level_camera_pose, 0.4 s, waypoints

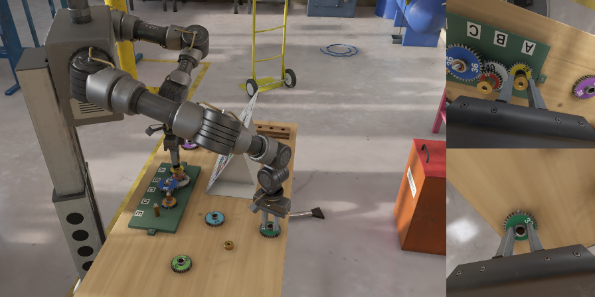R 131 962 957, 0 100 0, -85 0 53, 27. L -205 911 1267, 0 100 0, 14 0 99, 28. Base. Camera 988, -1 56 83, 100 2 0
R533741489500600500415500553027 L449728567500600500514500599028 B500500500

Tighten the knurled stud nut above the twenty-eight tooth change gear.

R533741489500600500415500553000 L449728567500600500514500599039
